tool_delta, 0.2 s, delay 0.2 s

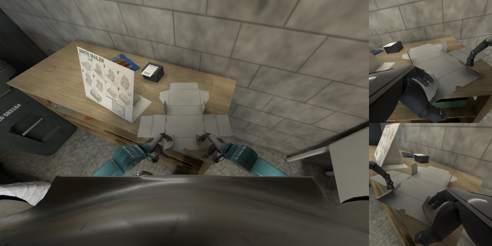R 91 591 205, -50 87 -5, -2 5 100, 73, tips 15 3 124, 25 91 126, 4 91 126. L -83 591 205, 50 86 -6, -3 -5 -100, 72, tips 15 -3 125, 25 -89 126, 4 -91 126. Base. Head 0 60. Camera 640, 0 86 51, 100 0 0

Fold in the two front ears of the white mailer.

R502501529500500500499t500500500i496500500m500500500 L502499529500500500501t500500500i497499499m500500500 B500500500
